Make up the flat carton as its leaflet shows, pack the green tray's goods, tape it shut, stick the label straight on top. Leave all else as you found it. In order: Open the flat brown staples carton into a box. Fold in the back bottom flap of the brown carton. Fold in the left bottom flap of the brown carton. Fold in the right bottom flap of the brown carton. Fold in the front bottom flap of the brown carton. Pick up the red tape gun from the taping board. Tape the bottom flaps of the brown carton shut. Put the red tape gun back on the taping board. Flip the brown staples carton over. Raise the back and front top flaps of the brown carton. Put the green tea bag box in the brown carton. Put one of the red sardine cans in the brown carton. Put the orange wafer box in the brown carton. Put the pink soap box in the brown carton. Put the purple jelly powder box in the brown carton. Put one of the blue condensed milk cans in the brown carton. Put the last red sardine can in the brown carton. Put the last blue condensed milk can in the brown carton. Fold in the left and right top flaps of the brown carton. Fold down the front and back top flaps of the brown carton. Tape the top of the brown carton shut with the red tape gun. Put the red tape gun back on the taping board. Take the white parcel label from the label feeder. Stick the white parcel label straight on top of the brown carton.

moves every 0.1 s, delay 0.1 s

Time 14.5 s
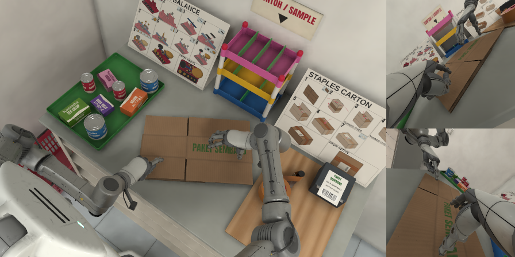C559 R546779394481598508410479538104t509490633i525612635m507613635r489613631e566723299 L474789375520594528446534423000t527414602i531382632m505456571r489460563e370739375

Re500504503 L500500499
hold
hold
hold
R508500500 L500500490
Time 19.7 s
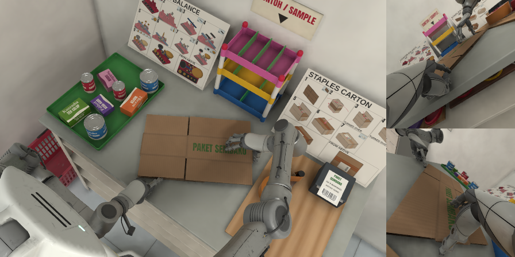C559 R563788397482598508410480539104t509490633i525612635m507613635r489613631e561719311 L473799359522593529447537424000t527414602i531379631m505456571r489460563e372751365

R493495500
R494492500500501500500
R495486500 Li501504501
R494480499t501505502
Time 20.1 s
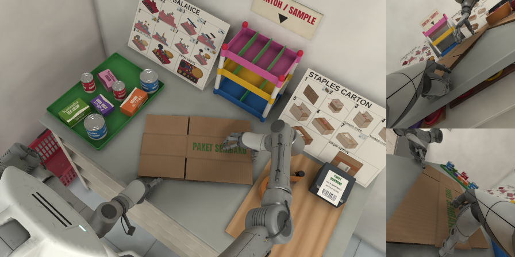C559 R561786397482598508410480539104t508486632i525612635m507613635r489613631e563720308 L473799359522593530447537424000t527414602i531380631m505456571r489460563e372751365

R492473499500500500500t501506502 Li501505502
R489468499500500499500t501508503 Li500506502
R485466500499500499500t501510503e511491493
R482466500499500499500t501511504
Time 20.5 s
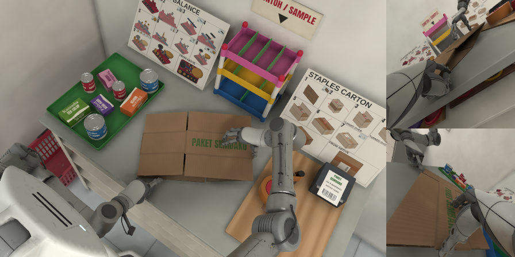C559 R558775397484598508410482539104t508484631i525612635m507613635r489613631e568719303 L473799359522593530447537424000t527414602i531380630m505456571r489460563e372751365

R479466500t502512504 Li501506502
R476467500t502513504 Li501507502
R473470500499501500500t502513504 Li501507503
R471472501t502513504
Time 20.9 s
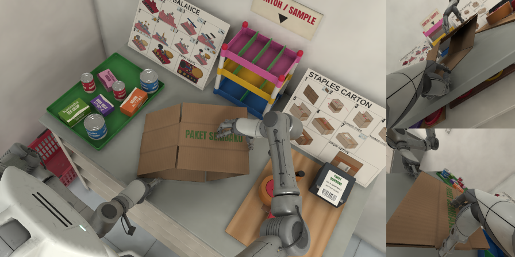C559 R550761398485599507410484539104t508486632i525612635m507613635r489613631e571716301 L473799359522593530447537424000t527414602i531380630m505456571r489460563e372751365

R468476501500500501500t502513504
R466479501t502514504
R465484500
R464487500 Li500508502
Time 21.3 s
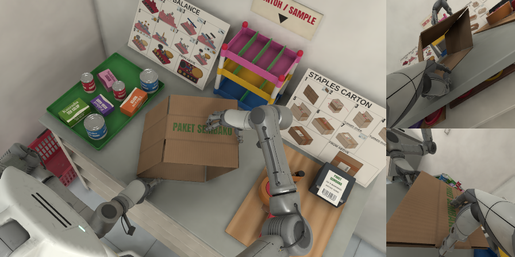C559 R540751398486599507409485540104t508488632i525612635m507613635r489613631e572715302 L473799359522593530447537424000t527414602i531380631m505456571r489460563e372751365

R465491501t502513503
R466494501
R469497501500500501500
R473500501500500500500t501506502 Li500509503
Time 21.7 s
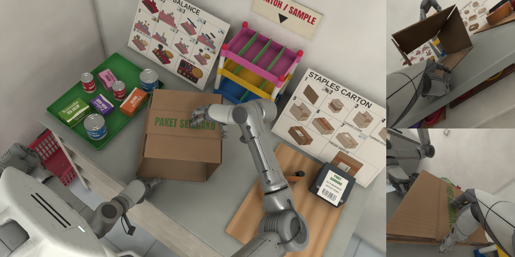C559 R526746399487599507410485540101t509495634i525612635m507613635r489613631e570715304 L473799359522593530447537423000t527414602i531380630m505456571r489460563e372751365

R480502501499500498500t500502501
R488503501498500495500t500499500 L499502499
R494504501497500494500t500498500 L495496497i500509504e499496505
R498506500497500494500t499495499 L489488495i499509504
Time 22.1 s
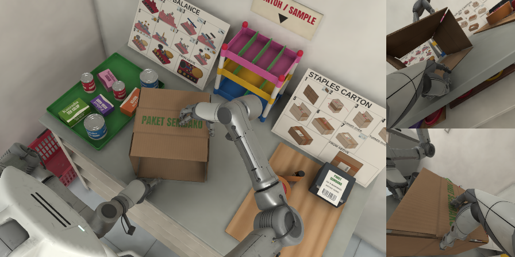C559 R517746400491599505409489540099t510498635i525612635m507614635r489613631e567715308 L473799359521593530447537423000t527414602i532381630m505456571r489460563e372751365

Rt499493498 L479478494499501501500
R501507499m498495502 L469472494i499498499
Rm497494503 L460470496500501501500i500494497e465479505
Ri500498501m497493503e500496503 L455471498i500493497e459472506
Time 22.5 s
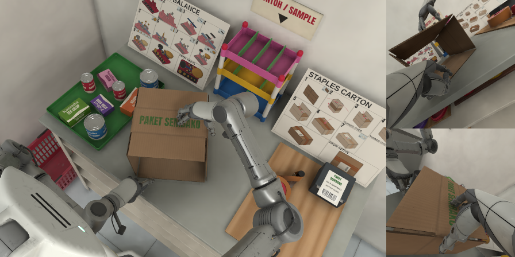C559 R517746400493600504409492540104t509492634i525614634m508617634r489613631e567714309 L465791357521594528446535424000t527414602i531388634m505456571r489460563e365747367

Rt500499500 L456473506501504500500e454460510
Rm497492503 L462477516502508499500e452446515
Rm497491503 L472484530503514497500e455429521
L484491539504518496500
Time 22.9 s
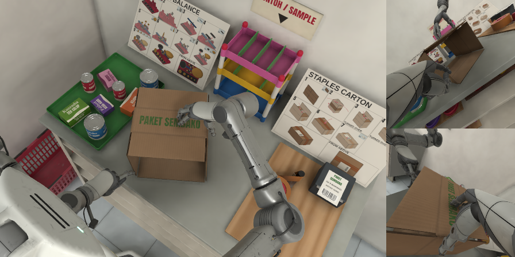C559 R516746400493600504409492540104t509490633i525612635m507616634r489613631e567714309 L447780360523593528441536428000t527414602i531382631m505456571r489460563e346731372

Rm497491503 L505501529504510496500
L527508513505499495500
Rm497491502 L543513506506491495500e541552500
Ri500502499m497492502 L548515510506487495500e551556498
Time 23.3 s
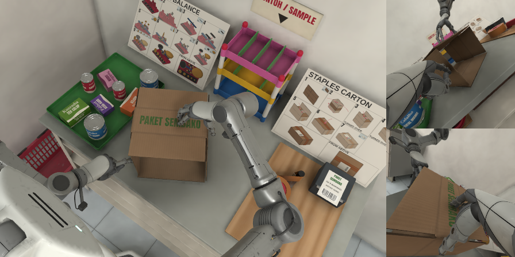C559 R516746400493600504409491540104t509490633i525610635m507613635r489613631e567714309 L449779372533589531435545439000t527414602i530383632m505456571r489460563e341718377

L544513520505488496500i502497499e547541501
Rm498497502 L536509528503491498500i503496499e537523505
L527505530e526508509
Rm499499502 L522502524500498500500i502494498e520502510
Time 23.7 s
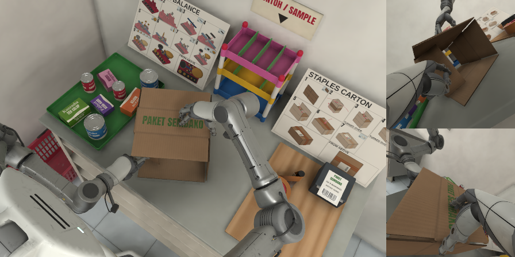C559 R517746400493600505409491540102t509490633i525608636m505608635r489613631e567714309 L466784379532585542448553433000t527414602i530385632m505456571r489460563e359735377

Rm499501502 L527499503499499501500e526510504
L535498480497499502500i500492497e538521497
Rm499503502 L541498466496500503500e547528492
Rm499504502 L543497463497500503500i499501500e550528489
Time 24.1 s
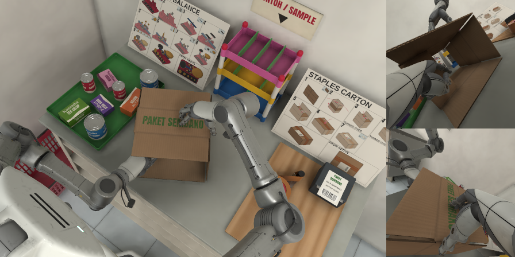C559 R517746400493600505409491540102t509490633i525608636m506608635r489613631e567713308 L478784380531586541449551431000t527414602i532380630m505456571r489460563e371740378

L545497466e553525486
Rm500504502 L547499469499500500500i499502501e554521484
Rm500505501 L547500471499500500500e554518483
L548499474e553513482
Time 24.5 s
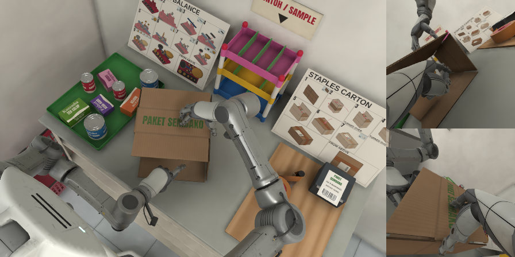C559 R517746400492600505409491540103t509490633i525608636m506610636r489613631e567713308 L497784365528588539448548430000t527414602i531381631m505456571r489460563e393751371

Rm500505501 L549499482e551507485
Rm500506501 L547499493e546501489
L538501510502500498500e532496498
Rm500506501 L524502524503499497500e516492506
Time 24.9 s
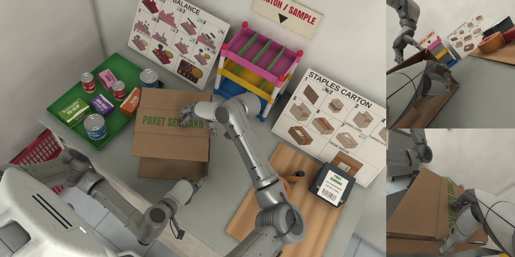C559 R518746400492600505409491540103t509490633i525608636m506611636r489613631e567714308 L518784356528588538447547429000t527414602i531381631m505456571r489460563e414755363

L499502526503499497500
Rm500506501 L475501519503500497500
Rm499507500 L460501513e462498512
L457501510501500499500e461497512
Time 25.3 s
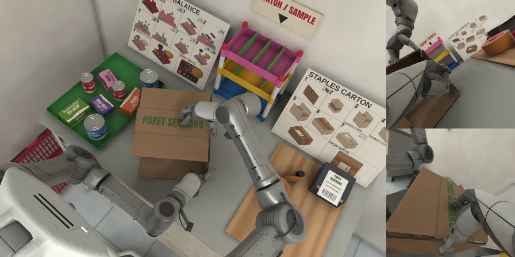C559 R518746400492600505409491540103t509490633i525608636m507611636r489613631e567714308 L518785365531585543450553431000t527414602i532381631m505456571r489460563e409752368

L471500507e475497507
hold
Ri500505498 L497499500i498501500
Ri500506498 Li497501500
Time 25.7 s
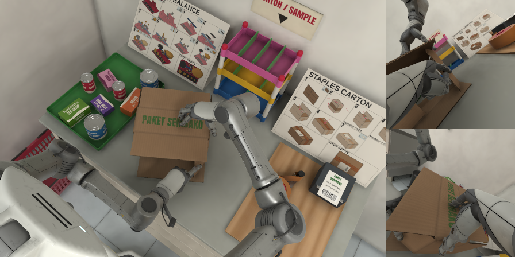C559 R517746400492600505409491540104t509490633i525609636m507615635r489613631e567714308 L509785368531585543450553432000t527414602i533381631m505456571r489460563e403752370

Ri500506498 L495499503
Ri500506498m500502501 L484499514
Rm500501501 L473499527i497500501e471488515
Rm500499502 L474499537e470483519
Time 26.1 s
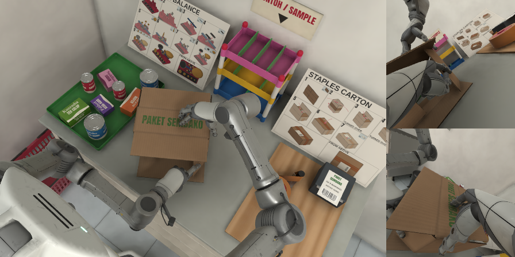C559 R518746400492600505409491540104t509490633i525612635m506616635r489613631e567714308 L507785370530585543449553432000t527414602i532382631m505456571r489460563e400751371

Ri500499501m500499502 L481499538i495499500e478483517
Ri500497501m500499502 L487499516498499500500e487492508
L489498489497499501500e495502497
Rm501495502 L490496466497499501500i495497499e500511488
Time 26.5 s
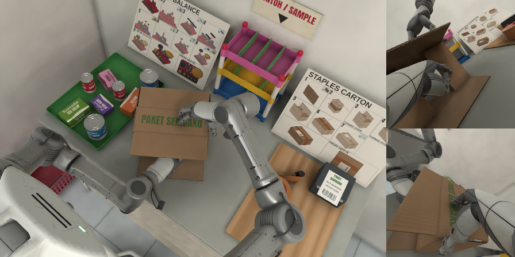C559 R517746400493600505409491541104t509490633i525613634m505618635r489613631e567714308 L499784381531585542449552432000t527414602i532383632m505456571r489460563e391745378

Rm501494502 L489493453497501501500i500499499e502515484
Rm501494502 L485488451500502500500i503500500e499514484
Rm502493502 L482484455502503499500e495510486
Rm502492502 L483483465503503498500e494507490
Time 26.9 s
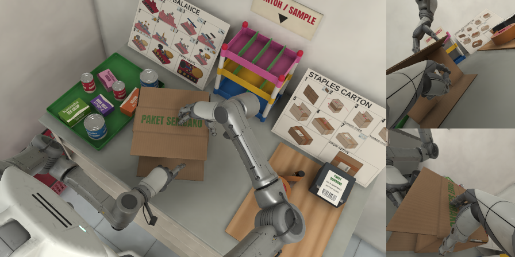C559 R517746400493600505409491541104t509490633i525613635m505617635r489613631e567714308 L493780362531586540447550432000t527414602i530381631m505456571r489460563e389751370

Rm502491502 L487486475503503498500e495505493
L493492487e498502497
Rm503490502
Rm503490502
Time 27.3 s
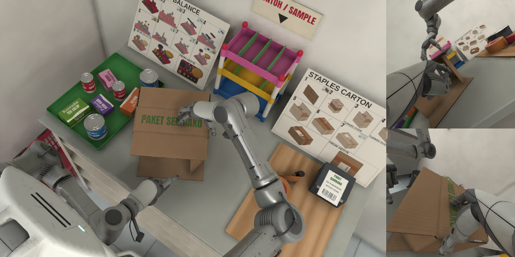C559 R517746401493600505409491541104t509490633i525612635m505616635r489613631e567714308 L488776353534584541446554435000t527414602i531381631m505456571r489460563e387752368

Rm503489502 L500500500
Rm503488503
Rm503487503
Rm503487503
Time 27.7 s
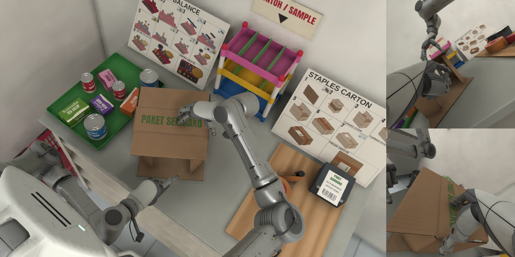C559 R517746401493600505409491541104t509490633i525612635m506616634r489613631e567714309 L488776353534584541446554435000t527414602i531381631m505456571r489460563e387752368

R502505497m503486503
R505503497m503485503
R509498497
R512493497m503488502
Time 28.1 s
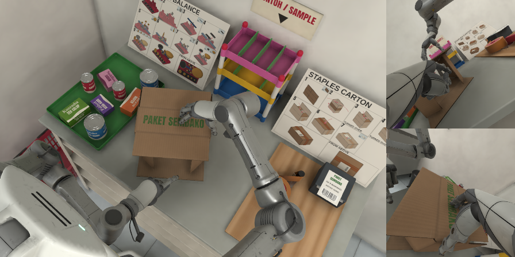C559 R518745401493600504409492541104t509490633i525612635m506611636r489613631e568713308 L488776353534585541446553435000t527414602i531381631m505456571r489460563e387752368

R511490497
R508490498m499503499
R504494499m498510498
Rm498510498
